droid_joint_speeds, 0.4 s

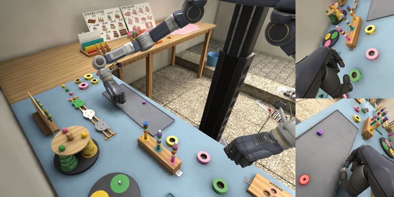R joints 45 56 -65 42 88 -87 -103, 521 -296 831, 0 3 -100, -4 100 3, 2, tips 18 34 106, 18 57 108, 7 44 68, -10 40 61, -22 40 55. L joints 80 63 -84 90 89 -67 -45, 471 319 942, 1 -2 -100, -66 75 -2, 11, tips 18 -29 106, 17 -65 108, 7 -44 74, -10 -40 66, -22 -39 60. Torso joints 630. Base. Camera 907 356 1444, -53 -58 -62, -74 67 0

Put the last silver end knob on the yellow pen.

[-0.25, 0.11, 0.00, 0.34, 0.06, 0.01, 0.49, 1.00, 0.000, 0.000, 0.000, 0.000, 0.000, 0.000, 0.000, 0.000, -0.007, 0.000, 0.002, -0.003, -0.001, 0.001, -0.003, 0.00, 0.00, 0.00, 0.00, 0.00, 0.00, 0.00, 0.89, 0.000, 0.000, 0.000, 0.000, 0.000, 0.000, 0.000, 0.000, 0.000, 0.000, 0.000, 0.000, 0.000, 0.000, 0.000, 0.001, 0.000, 0.000, 0.000]
